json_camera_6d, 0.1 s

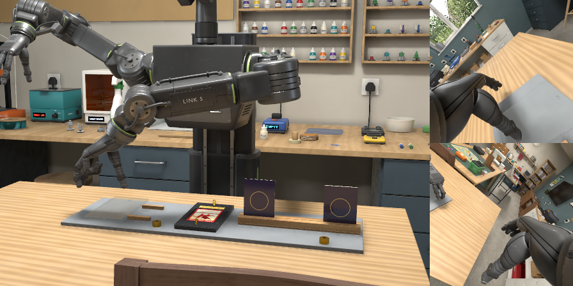R -503 -161 1338, 0 99 17, -34 16 -93, 81, tips 13 -10 103, 18 89 104, 3 90 105, -11 90 102, -24 88 86. L -245 87 1148, 0 98 17, 98 4 -20, 81, tips 13 11 103, 20 -89 104, 6 -89 106, -9 -34 55, -19 -34 49. Base. Camera 354, 0 -99 -17
{"right": {"position": [-0.503, -0.161, 1.338], "rotation": [0.942, 0.058, -0.332, -0.337, 0.161, -0.928], "gripper": 0.081, "thumb": [0.013, -0.010, 0.103], "index": [0.018, 0.089, 0.104], "middle": [0.003, 0.090, 0.105], "ring": [-0.011, 0.090, 0.102], "little": [-0.024, 0.088, 0.086]}, "left": {"position": [-0.245, 0.087, 1.148], "rotation": [0.208, -0.170, 0.963, 0.978, 0.039, -0.205], "gripper": 0.081, "thumb": [0.013, 0.011, 0.103], "index": [0.020, -0.089, 0.104], "middle": [0.006, -0.089, 0.106], "ring": [-0.009, -0.034, 0.055], "little": [-0.019, -0.034, 0.049]}, "base": [0.000, 0.000, 0.000]}

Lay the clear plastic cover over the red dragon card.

{"right": {"position": [-0.503, -0.160, 1.338], "rotation": [0.942, 0.059, -0.332, -0.337, 0.162, -0.928], "gripper": 0.081, "thumb": [0.013, -0.010, 0.103], "index": [0.018, 0.089, 0.104], "middle": [0.003, 0.090, 0.105], "ring": [-0.011, 0.090, 0.102], "little": [-0.024, 0.088, 0.086]}, "left": {"position": [-0.224, 0.113, 1.161], "rotation": [0.217, -0.160, 0.963, 0.976, 0.046, -0.212], "gripper": 0.081, "thumb": [0.013, 0.011, 0.103], "index": [0.020, -0.090, 0.105], "middle": [0.006, -0.089, 0.106], "ring": [-0.009, -0.034, 0.055], "little": [-0.018, -0.034, 0.048]}, "base": [0.000, 0.000, 0.000]}
